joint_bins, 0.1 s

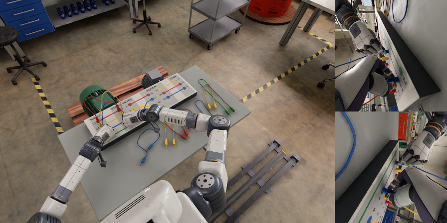R joints 59 54 -72 92 88 -25 -84, 668 -217 66, 78 -1 -63, 0 100 -2, 0, tips 15 35 124, 16 57 125, 6 45 62, -10 43 56, -22 42 51. L joints 56 15 -69 83 34 -36 -37, 666 -83 63, 78 -4 -63, 1 100 -5, 0, tips 12 -37 123, 16 -58 126, 7 -45 63, -10 -43 56, -22 -42 51. Torso joints 706. Base. Camera 15 1 1043, 46 -37 -81, -60 -80 2

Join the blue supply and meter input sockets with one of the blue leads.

128 128 128 128 128 128 128 0 128 128 128 128 128 128 128 128 128 128 128 128 128 128 128 128 128 128 128 128 128 128 0 128 128 128 128 128 128 128 128 128 128 128 128 128 128 128 128 128 128 128
